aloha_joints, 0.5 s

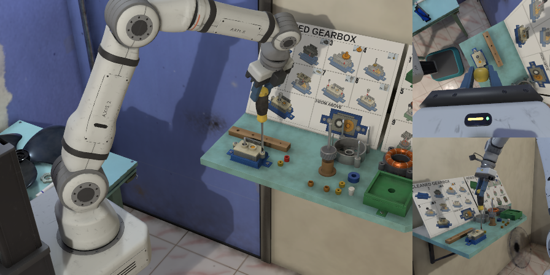R joints 24 20 94 22 73 -111, 557 -134 226, 7 37 -93, 98 -19 0, 31. Torso joints 464. Camera -559 -1036 1108, 58 58 -58, 68 -73 -5
[0.422, 0.352, 1.633, 0.392, 1.270, -1.946, 0.28, 0.464]

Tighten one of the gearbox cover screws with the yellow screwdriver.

[0.424, 0.283, 1.734, 0.429, 1.101, -1.603, 0.20, 0.464]
